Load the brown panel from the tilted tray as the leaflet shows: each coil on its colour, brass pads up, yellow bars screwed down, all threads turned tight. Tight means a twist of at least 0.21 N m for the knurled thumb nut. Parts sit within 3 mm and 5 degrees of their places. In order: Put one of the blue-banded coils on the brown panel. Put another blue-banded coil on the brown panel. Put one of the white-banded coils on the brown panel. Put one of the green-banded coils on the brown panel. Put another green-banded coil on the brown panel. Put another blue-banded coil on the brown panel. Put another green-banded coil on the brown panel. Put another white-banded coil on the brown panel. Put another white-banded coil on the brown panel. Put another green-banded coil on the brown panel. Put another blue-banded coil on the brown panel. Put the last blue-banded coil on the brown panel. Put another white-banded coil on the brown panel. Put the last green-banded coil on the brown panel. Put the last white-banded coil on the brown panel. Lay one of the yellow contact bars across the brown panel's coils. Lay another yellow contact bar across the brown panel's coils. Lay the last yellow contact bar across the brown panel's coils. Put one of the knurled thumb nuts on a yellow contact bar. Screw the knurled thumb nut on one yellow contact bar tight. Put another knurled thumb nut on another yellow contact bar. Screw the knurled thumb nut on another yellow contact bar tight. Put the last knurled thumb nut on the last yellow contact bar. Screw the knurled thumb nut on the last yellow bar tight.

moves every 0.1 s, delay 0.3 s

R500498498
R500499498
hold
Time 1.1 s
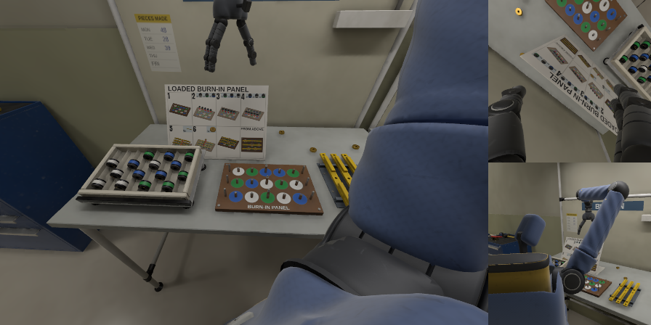C540 R490523418499600501419500441152t500408677i515590678m485590678e575442346

Re501500504
hold
Re503498506
Re504497507
Re505496508
Re505497508
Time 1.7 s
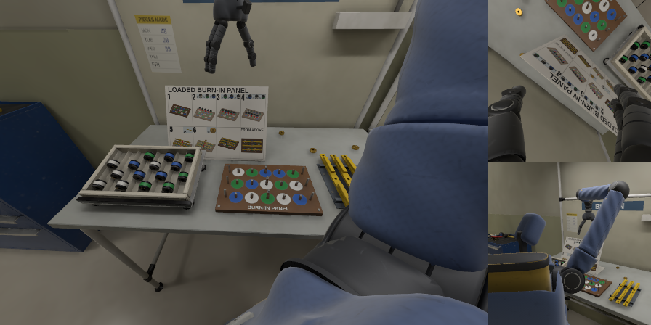C540 R490525418499600500419500441152t500408677i515590678m485590678e576443347

Re505496508
R500499498e505495508
Re505494509
Re506493510
Re506492511
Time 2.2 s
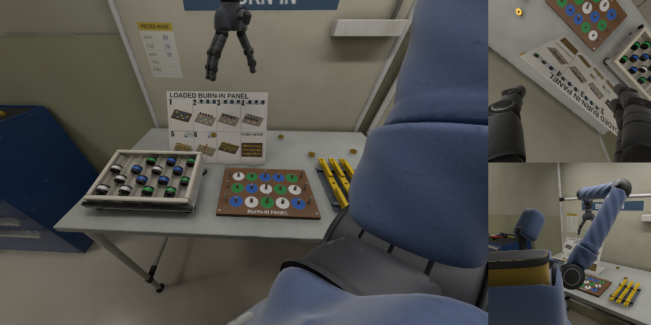C540 R490531418499600500419500441152t500408677i515590678m485590678e578446350

R500499499e506492511
Re506492511
Re506492511
Re506491511
Re506491511
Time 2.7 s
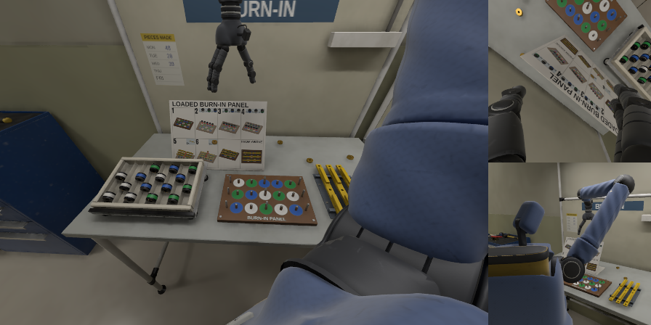C540 R490541418500600500419500441152t500408677i515590678m485590678e581450354

Re505491511
Re505491511
Re505491511
Re504490510
R500499498e503490510
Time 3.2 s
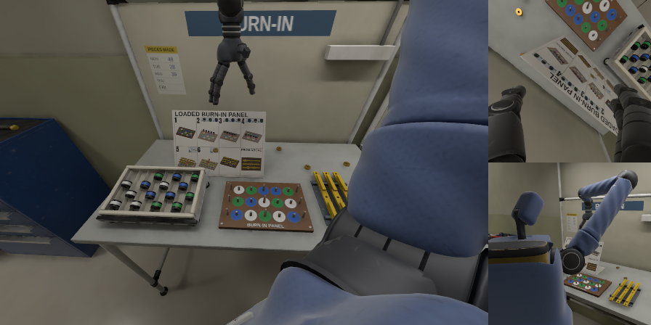C540 R490552418499600500419500441152t500408677i515590678m485590678e584455359

Re504491510
Re504491510
Re503491510
Re502491510
R500498499e502491510
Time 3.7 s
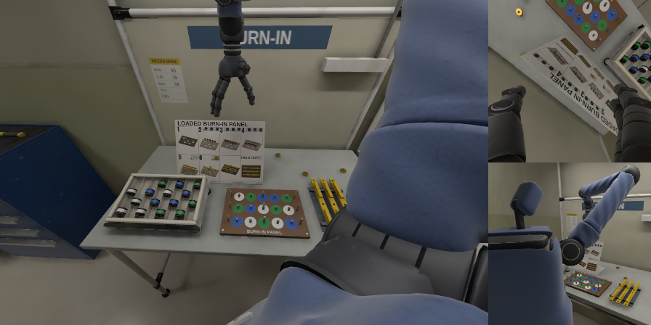C540 R490564418499600500419500441152t500408677i515590678m485590678e585460363

Re502491510
Re502491510
Re501491510
Re501491510
Re501491510
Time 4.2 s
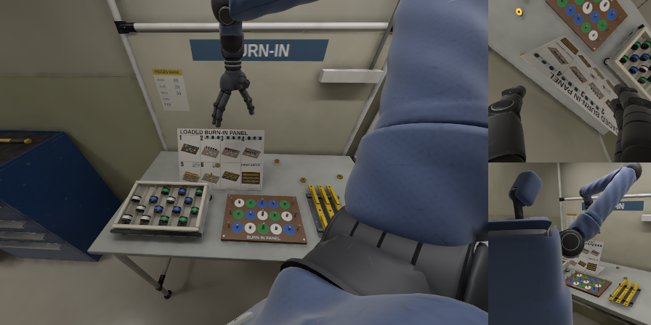C540 R490575418499600500419500441152t500408677i515590678m485590678e586465367

Re500490509
Re500491509
Re501492509
Re500493509
Re500493507
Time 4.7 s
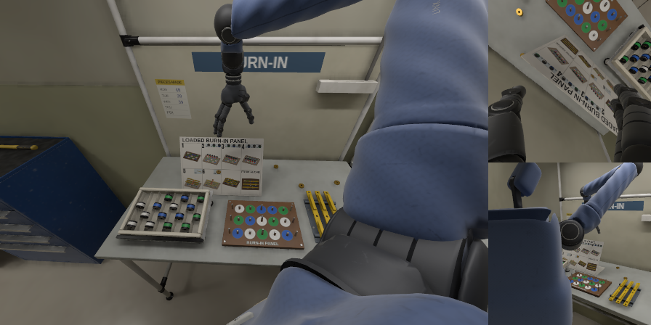C540 R490586418499600500419500441152t500408677i515590678m485590678e586470371

R500498498e500495506
Re500496506
R500497498e500497505
Re500498505
hold
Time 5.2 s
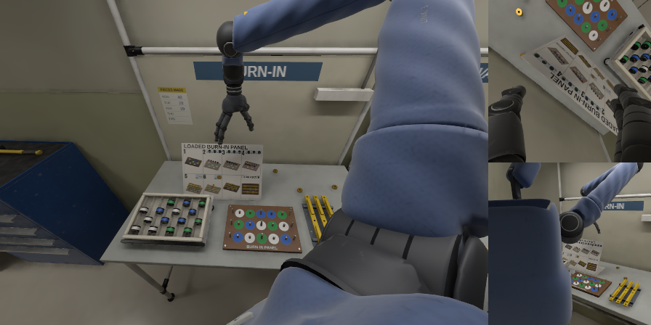C540 R490595417499600500419500441152t500408677i515590678m485590678e586474374

Re499499504
hold
hold
hold
hold
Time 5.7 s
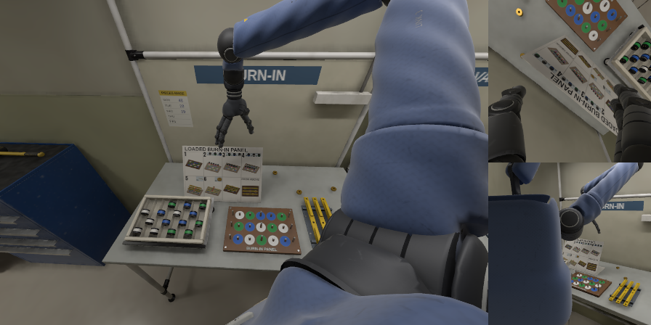C540 R490598417499600500419500441152t500408677i515590678m485590678e585475375

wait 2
R500494498e499498502
R500488498e499491502
R499481498e499485503
R499476498e499481502
R500471498e499478500
